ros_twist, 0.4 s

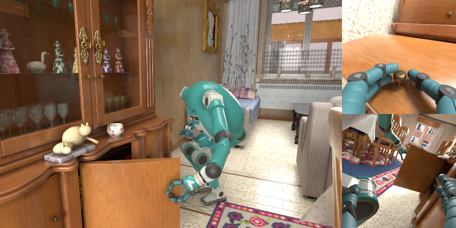R 196 1 145, 38 92 -8, 84 -31 44, 126, tips 0 -75 146, 12 74 147, -12 74 147. L 574 638 74, 73 -36 -58, 56 -18 81, 20, tips 0 23 144, 12 -9 143, -12 -19 146. Camera 918 1566 652, -34 -92 -18, -94 35 0

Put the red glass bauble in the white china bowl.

right_twist: {linear: {x: 0.000, y: 0.000, z: 0.000}, angular: {x: 0.00, y: 0.00, z: 0.00}}
right_gripper: {position: 0.126}
right_thumb: {thumb_x: 0.000, thumb_y: 0.000, thumb_z: 0.000}
right_index: {index_x: 0.000, index_y: 0.000, index_z: 0.000}
right_middle: {middle_x: 0.000, middle_y: 0.000, middle_z: 0.000}
left_twist: {linear: {x: -0.003, y: 0.005, z: 0.004}, angular: {x: 0.00, y: 0.00, z: 0.00}}
left_gripper: {position: 0.045}
left_thumb: {thumb_x: 0.000, thumb_y: -0.011, thumb_z: 0.002}
left_index: {index_x: 0.000, index_y: 0.003, index_z: 0.005}
left_middle: {middle_x: 0.000, middle_y: 0.004, middle_z: 0.003}
